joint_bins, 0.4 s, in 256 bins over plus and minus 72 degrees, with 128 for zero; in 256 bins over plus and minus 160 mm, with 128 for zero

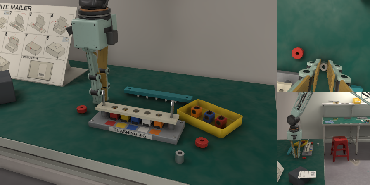R joints 17 53 95 0 32 73, 825 -244 30, 0 0 -100, 100 0 0, 19. Torso joints 157. Camera 109 -652 416, 84 33 -42, 36 -93 -1

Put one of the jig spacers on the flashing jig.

128 127 128 128 129 128 24 128
